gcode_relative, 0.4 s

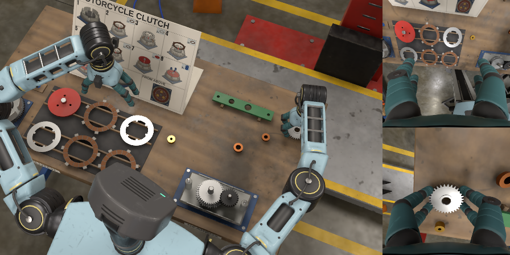R 621 -332 14, 0 0 -100, -16 99 0, 46, tips 19 -31 130, 19 32 131, -19 35 131, -19 -35 131. L 433 200 307, 0 0 -100, 0 -100 0, 112, tips 19 66 131, 19 -66 131, -19 -66 131, -19 66 131. Base. Camera -161 -191 1466, 43 12 -90, 29 -96 1

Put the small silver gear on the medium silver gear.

T1 G91 G1 X-25.6 Y18.4 Z36.9 A0.1 B0.2 C6.6 S31.4
